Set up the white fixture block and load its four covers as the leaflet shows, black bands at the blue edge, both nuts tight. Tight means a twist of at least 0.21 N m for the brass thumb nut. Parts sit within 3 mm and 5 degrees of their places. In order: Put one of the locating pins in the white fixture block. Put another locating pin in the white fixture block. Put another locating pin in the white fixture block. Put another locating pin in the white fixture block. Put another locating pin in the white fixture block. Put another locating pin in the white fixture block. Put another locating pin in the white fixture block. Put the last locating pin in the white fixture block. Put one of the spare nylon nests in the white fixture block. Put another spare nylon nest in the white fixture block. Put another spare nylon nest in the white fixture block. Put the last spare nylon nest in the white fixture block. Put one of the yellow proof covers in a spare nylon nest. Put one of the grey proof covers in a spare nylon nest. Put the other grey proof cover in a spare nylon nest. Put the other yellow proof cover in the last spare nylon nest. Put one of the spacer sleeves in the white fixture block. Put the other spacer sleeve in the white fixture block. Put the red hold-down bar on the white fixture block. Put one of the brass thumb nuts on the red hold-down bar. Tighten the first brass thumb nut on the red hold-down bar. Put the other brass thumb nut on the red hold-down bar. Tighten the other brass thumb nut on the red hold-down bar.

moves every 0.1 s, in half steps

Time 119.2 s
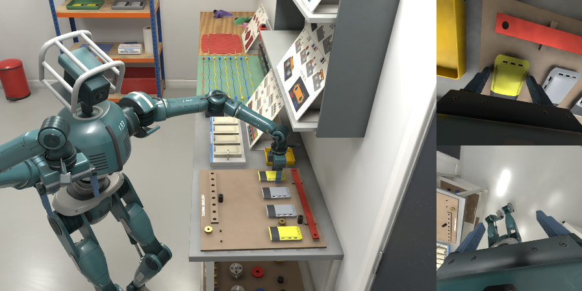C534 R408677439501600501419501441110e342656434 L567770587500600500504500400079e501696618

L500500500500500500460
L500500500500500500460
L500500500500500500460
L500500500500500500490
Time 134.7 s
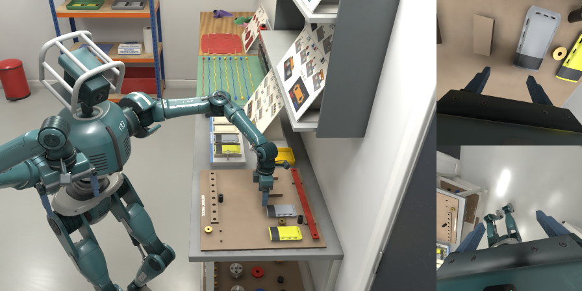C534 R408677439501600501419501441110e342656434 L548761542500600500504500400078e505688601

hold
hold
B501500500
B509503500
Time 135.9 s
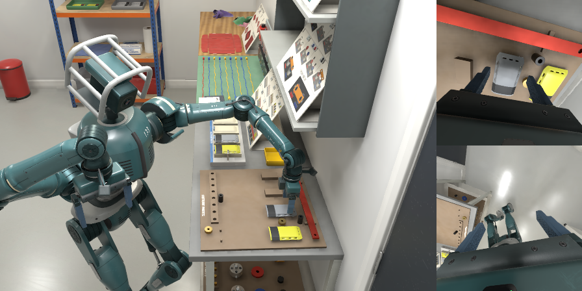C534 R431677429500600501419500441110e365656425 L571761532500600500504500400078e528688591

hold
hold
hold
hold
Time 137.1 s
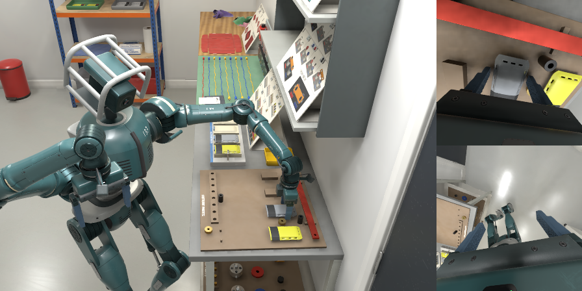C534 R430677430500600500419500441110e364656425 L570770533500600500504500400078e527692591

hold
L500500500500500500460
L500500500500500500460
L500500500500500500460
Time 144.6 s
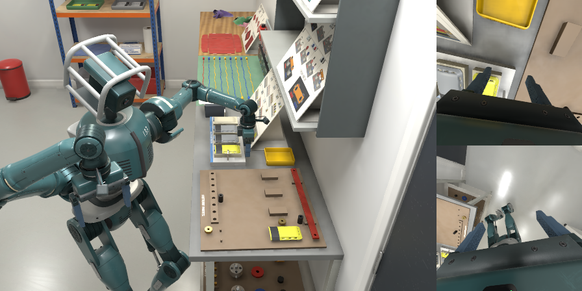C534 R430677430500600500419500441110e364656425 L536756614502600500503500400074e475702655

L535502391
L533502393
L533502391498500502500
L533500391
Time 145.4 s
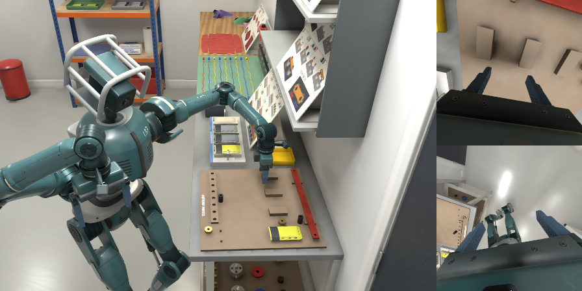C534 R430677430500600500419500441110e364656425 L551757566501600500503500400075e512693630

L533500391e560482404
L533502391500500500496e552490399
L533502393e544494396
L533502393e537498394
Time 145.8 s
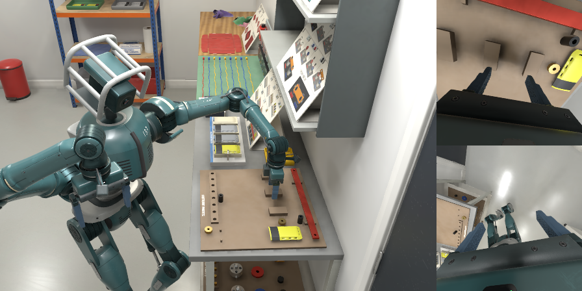C534 R430677430500600500419500441110e364656425 L558757544500600501504501400073e523690609

L533502393e529500391
L533504393e519502391
L532506395
L532508399
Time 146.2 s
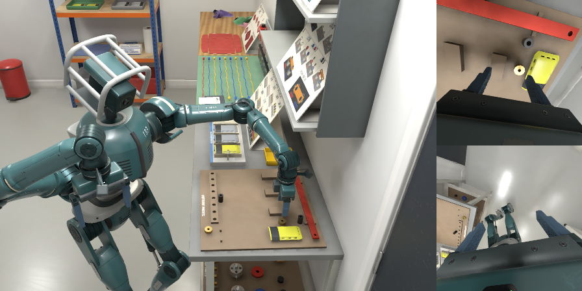C534 R430677430500600500419500441110e364656425 L565758522500600500504500400073e528690585

L529510409
L525514420
L519516442
L512516467
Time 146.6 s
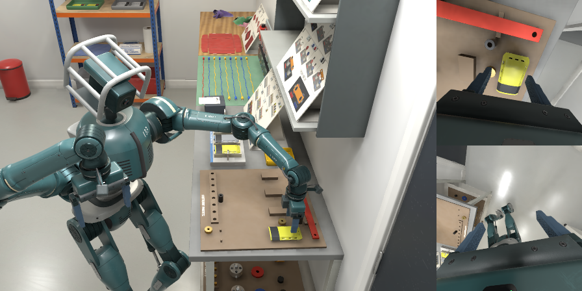C534 R430677430500600500419500441110e364656425 L570760505500600500504500400073e526694564

L508512487
L504506496
hold
L500502502500498500500
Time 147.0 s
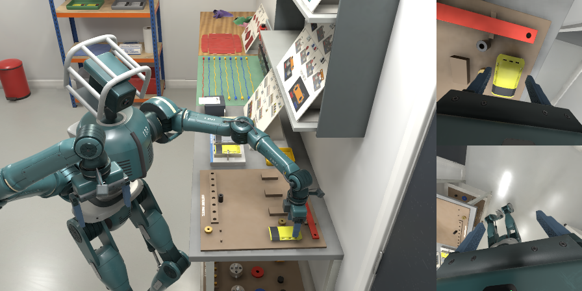C534 R430677430500600500419500441110e364656425 L571762503500600500504500400073e525696561

hold
hold
L500508500
L500518500
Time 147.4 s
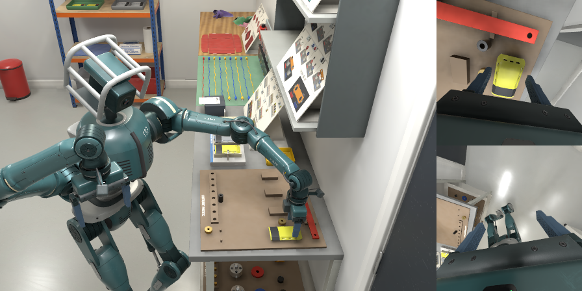C534 R430677430500600500419500441110e364656425 L571762503500600500505500400073e525696561

L500528500
L502534502498502500500
L500528502
L500520500500500500500
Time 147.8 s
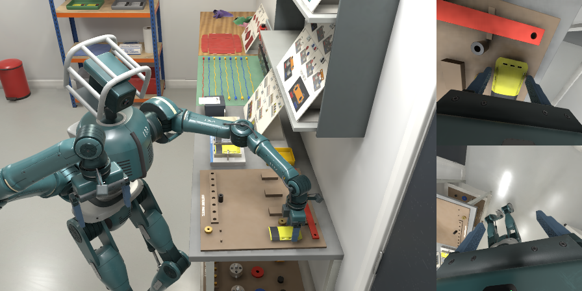C534 R430677430500600500419500441110e364656425 L571769504500600500504500400073e525699561

L500508498
L500504500
hold
L500500500500500500460
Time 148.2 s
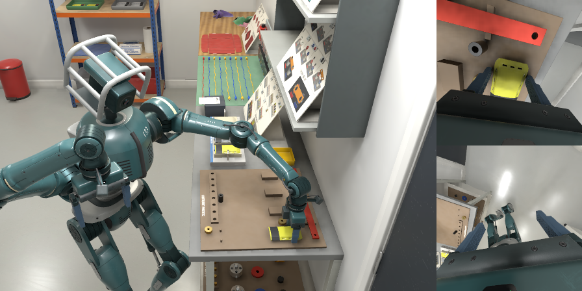C534 R430677430500600500419500441110e364656425 L571770504500600500504500400073e525700561

L500500500500500500460
L500500500500500500460
L500500500500500500490
L500492500500500500490
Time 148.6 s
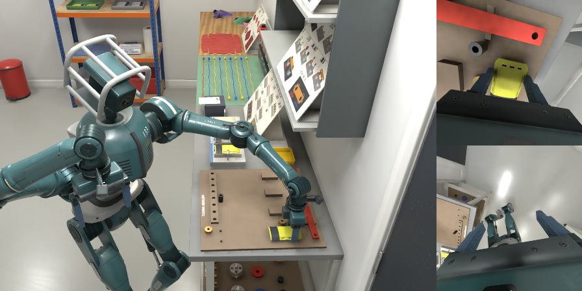C534 R430677430500600500419500441110e364656425 L571770504500600500504500400065e525700561

L500480500500500500490
L496466516
L489456541
L484456571
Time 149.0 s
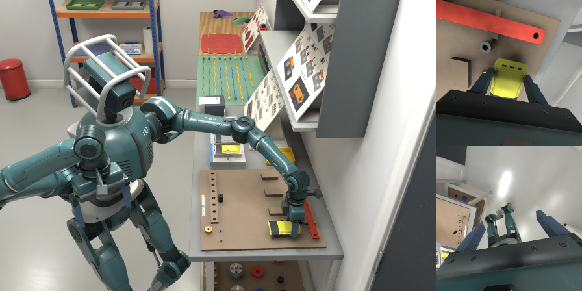C534 R430677429500600501419501441110e364656425 L570764507501600500504500400065e526696567

L477462592500500502500
L472472605
L469480611
L469486611
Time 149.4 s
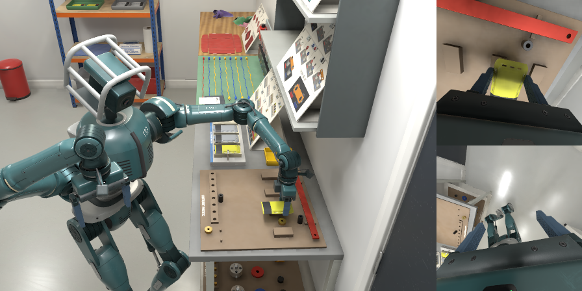C534 R430677430500600501419501441110e364656425 L565757527501600499504499400065e527691592

L471488611e475490614
L471490611e467494609
L471490613e459500606
L471490611e454504597
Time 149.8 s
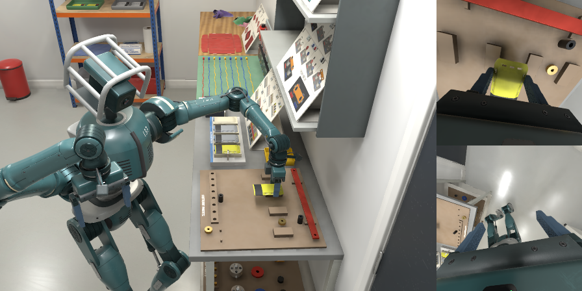C534 R430677430500600500419500441110e364656425 L559755547500600499504499400065e521690615

L471490611
L471492611
L471492611
L471490611500502500500
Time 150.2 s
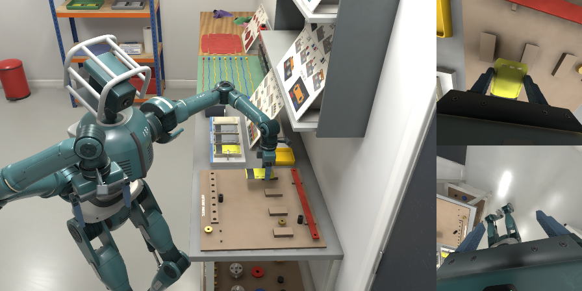C534 R430677430500600501419501441110e364656425 L553754571500600499504499400065e508693634

L471490611
L471492611
L473492610
L473490610
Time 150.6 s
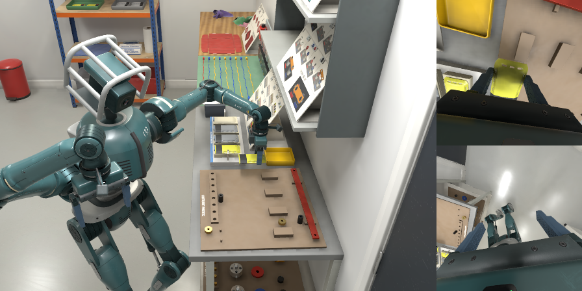C534 R430677430500600500419501441110e364656425 L546752594501600499503499400065e491698648

L471490609
L471492611e422524533
L471492611e422526527
L471492609e429524520
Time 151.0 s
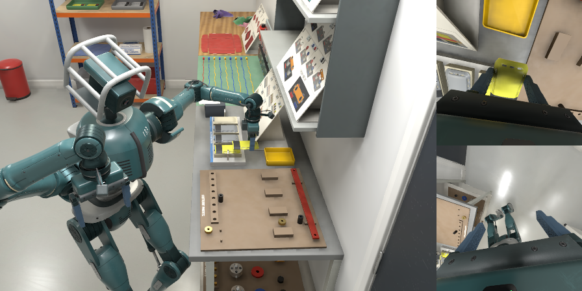C534 R430677430500600500419501441110e364656425 L540750616500600499503499400065e474703656

L471490609e436518515
L471490609e440498513
L471492611502502500500e444486512
L471492611
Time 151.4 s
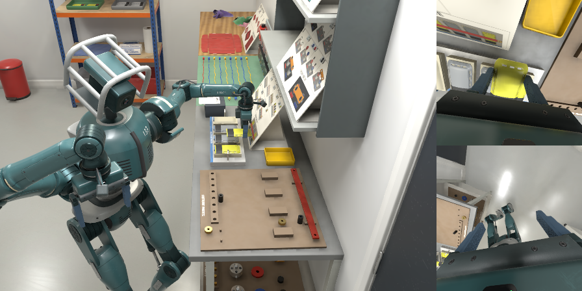C534 R430677430500600500419500441110e364656425 L533748642500600499502499400065e461704658

L473490610
L473492610e461472506
L471494609e469470504
L471498607e478486501
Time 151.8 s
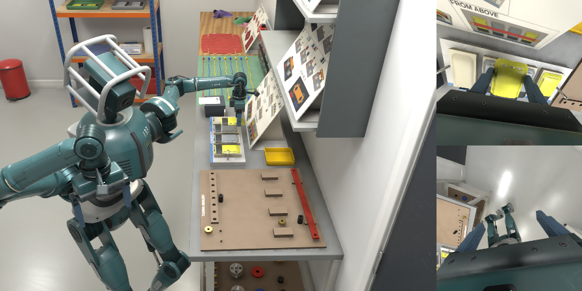C534 R430677430500600500419500441110e364656425 L527746665500600500502500400065e453700660

L474504606e488498501
L474516602e494502499
L475528596
L481542580
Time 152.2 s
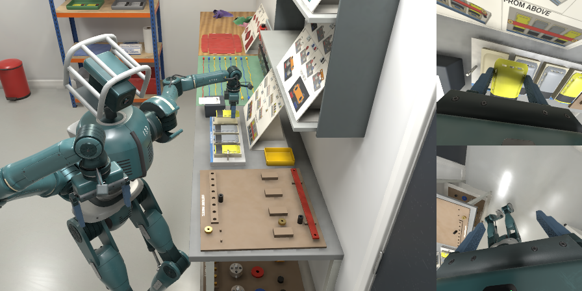C534 R430677430500600500419500441110e364656425 L521749686500600499502499400065e452700660

L487554557
L494550532
L497538512
L500522502
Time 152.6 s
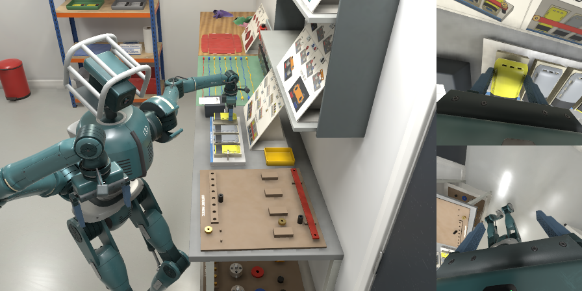C534 R430677430500600500419500441110e364656425 L519758694500600500502500400065e453702659

L500510500
hold
hold
L500506498
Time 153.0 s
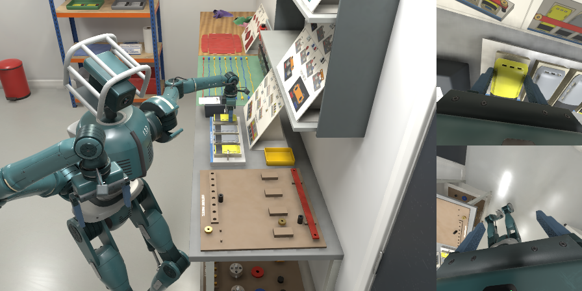C534 R430677430500600500419500441110e364656425 L519760694500600500502500400065e453702659

L498512498
L498516498
L500514500
L502508500
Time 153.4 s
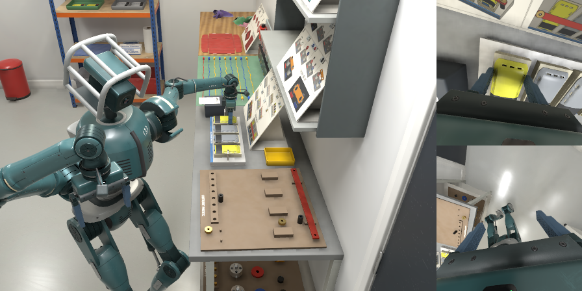C534 R430677430500600500419501441110e364656425 L519763694500600500502500400065e453703659

hold
hold
L500504500498502498514
L500504500498502498509e496512500
L500506502500500500500
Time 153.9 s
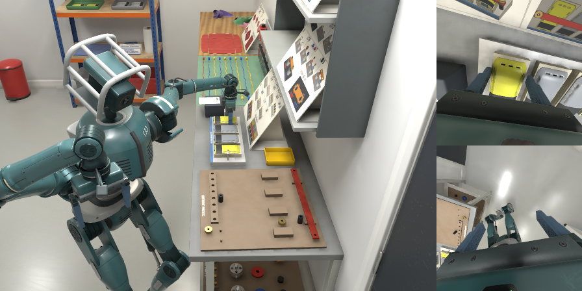C534 R430677429500600501419501441110e364656425 L519763694501600500501500400074e453703659

hold
L500502502
L500492502
L500480500
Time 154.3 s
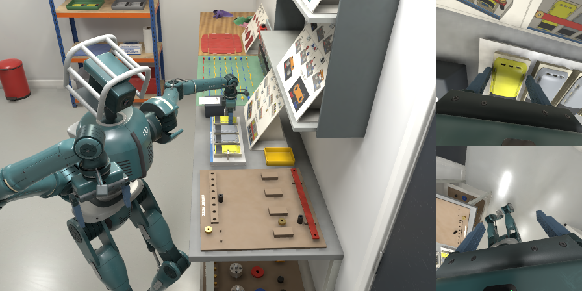C534 R430677430500600500419500441110e364656425 L519762694500600500502500400074e453704659

L500472484500498500503
L498470464500496500495
L500474432500490500500
L501478405498486500492e468504498
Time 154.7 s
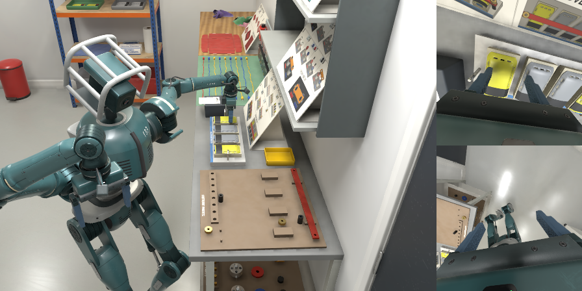C534 R430677430500600500419500441110e364656425 L519757687500600500505500400069e449702659

L501482389498484500500
L499486387498484500497
L499492385500484502500e490506499
L500492383500484502496
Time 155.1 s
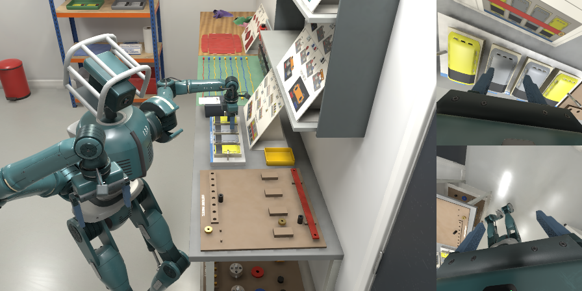C534 R430677430500600500419500441110e364656425 L519753664500600500517500401063e444702659

L502492383498484500500
L500492383498484500497e514500502
L500494381498484502500e528506501
L500494383498484502496e538504500
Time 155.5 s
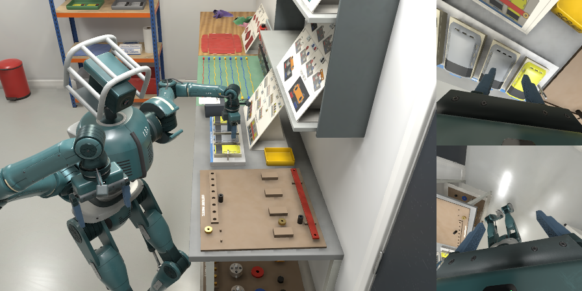C534 R430677430500600500419500441110e364656425 L519752643501600500526500404056e447703659

L499492385498484500500e544500499
L495494385500484500497e550498500
L495494385500484502500e567496496
L493494384498484502496e576494491
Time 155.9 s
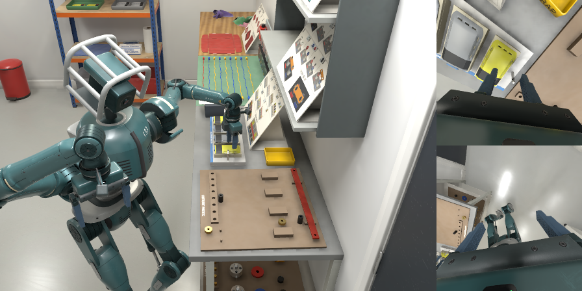C534 R430677430500600500419500441110e364656425 L519750616500600500539500408049e458703659

L491492386498484500500e580490485
L489492386500484500497e591486480
L487492386500484500500e600484471
L483494387498484502497
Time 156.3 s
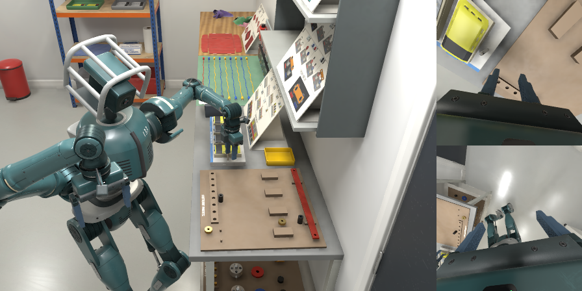C534 R430677430500600500419500441110e364656425 L517749595500600500548500412042e477700655

L479492387498484500500
L475494388500484500497
L471498390500484500500
L470504394498486502497
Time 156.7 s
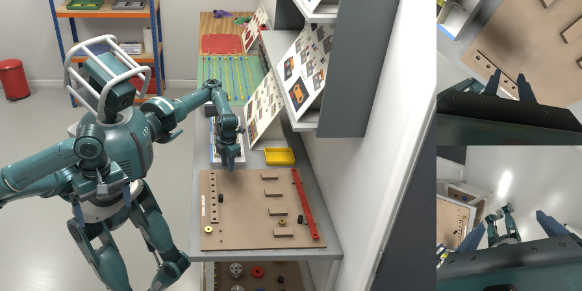C534 R430677430500600500419500441110e364656425 L513748572501600501557500418036e499695642

L469520402498486502500e585480409
L472536412498488500500
L479552435498490500500
L489560458
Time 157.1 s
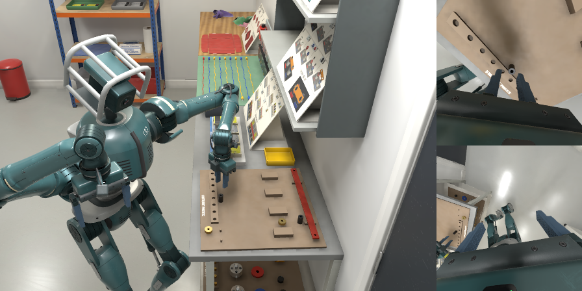C534 R430677430500600500419500441110e364656425 L507753552501600500564500423033e515693625

L496548481
L499530494
L500514500
L500506500500498500500
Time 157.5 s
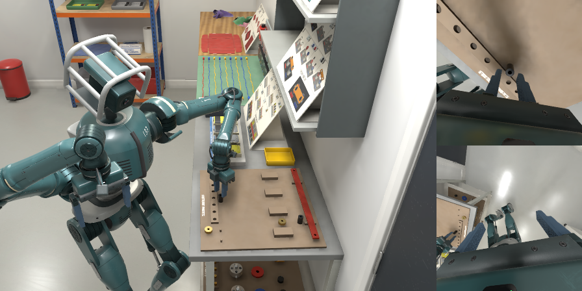C534 R430677430500600500419500441110e364656425 L506761548500600499565499424033e517695622

hold
hold
L502512500
L504524500
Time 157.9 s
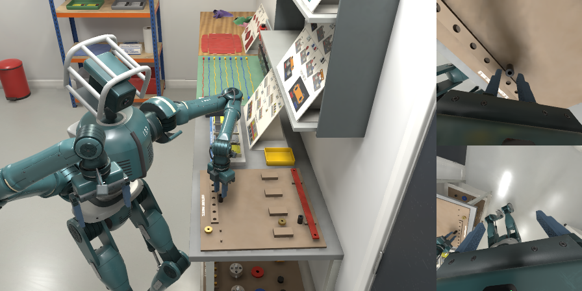C534 R430677430500600500419500441110e364656425 L506763548500600499566499425033e517695621

L502530500
L500524500
L500514500
hold
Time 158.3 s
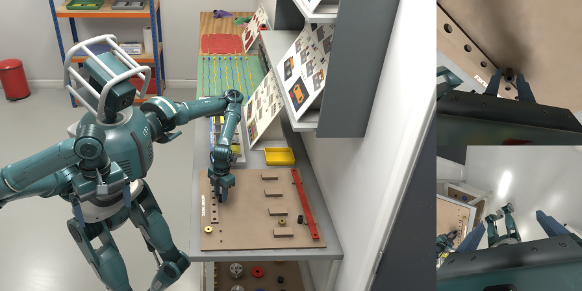C534 R430677430500600500419500441110e364656425 L507767548500600500566500425033e518697621

hold
L500500500500502500467
hold
L500500500500500500500
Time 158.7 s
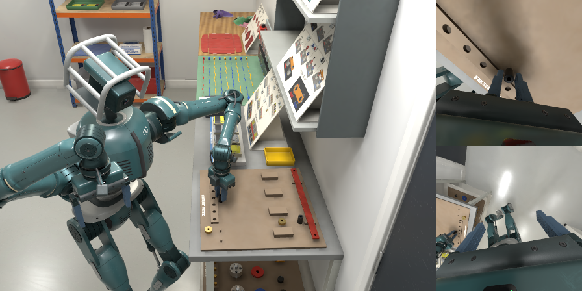C534 R430677430500600500419500441110e364656425 L507768548500600500565500424026e518697621

hold
hold
hold
L500498500
L500488500
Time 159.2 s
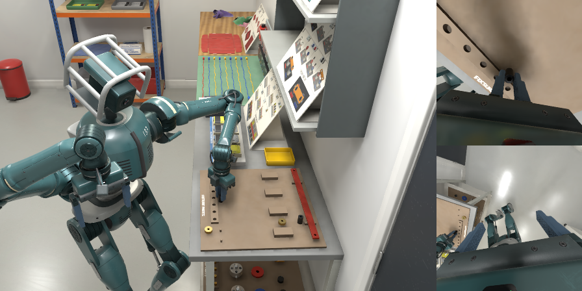C534 R430677430500600500419500441110e364656425 L507767548500600500565500424019e518697621

L500474502
L504460515500496500500
L510454531500490500500
L521458559500480500500
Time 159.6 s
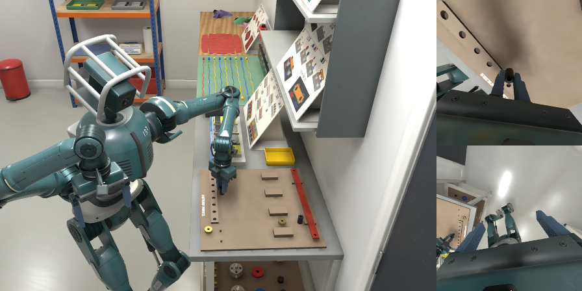C534 R430677430500600500419500441110e364656425 L508760551500600499568499427019e515695625

L528464584500472500500
L529468600502468500500
L526472604502468500500
L520474605502468500500e395518574
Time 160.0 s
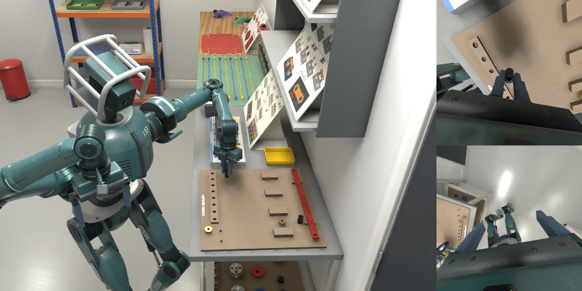C534 R430677430500600501419501441110e364656425 L513753573500600499584500445019e497695644

L516474607500468500500
L508474606500468500500
L506474607502466500500
L504476605502468500500e402518531
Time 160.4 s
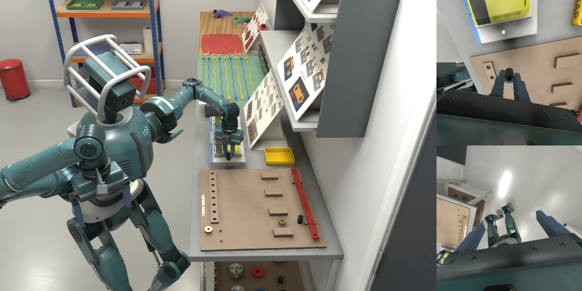C534 R430677430500600501419501441110e364656425 L515747595500600499594500466019e474700656

L502482599502470500500e413520520
L502492583502474500500e432516512
L502502567502480500500
L501512540502488500500
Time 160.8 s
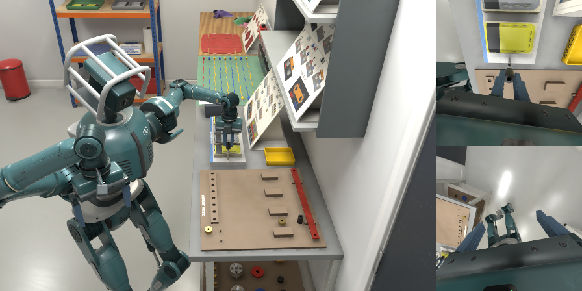C534 R430677430500600500419500441110e364656425 L515746612500600499599500483019e459703659

L502516518
L500512504500498500500
hold
L500500500
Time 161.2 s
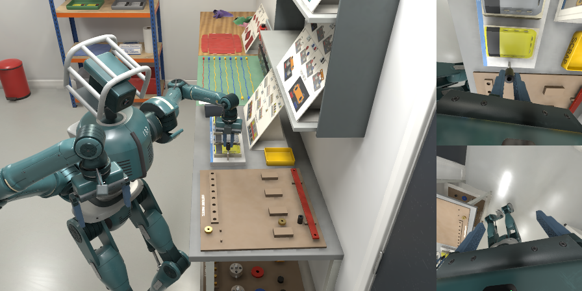C534 R430677430500600500419500441110e364656425 L515748613500600499599500484019e457703659

hold
hold
L500506500
L500512500
L500520500
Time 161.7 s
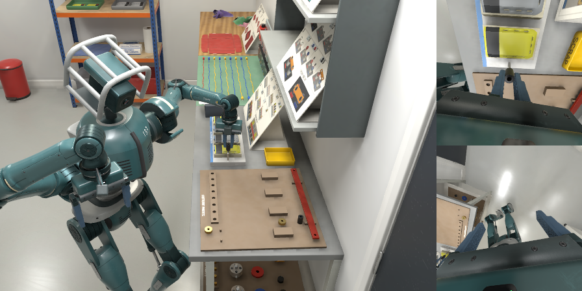C534 R430677430500600500419500441110e364656425 L515750613500600499599500484019e457703659

L500526500
L500536500e494506501
L500544500e496510500
L502546500e496506502
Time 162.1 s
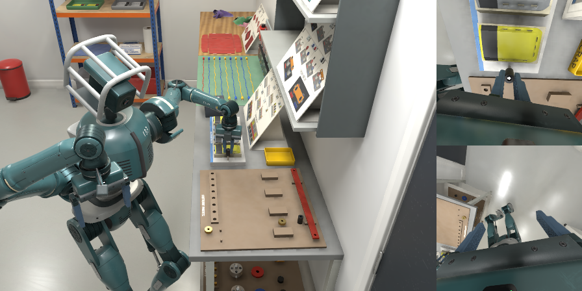C534 R430677430500600500419500441110e364656425 L515756613500600499599500484019e456704659

L500542500
L500532500
L500520500
L500510500
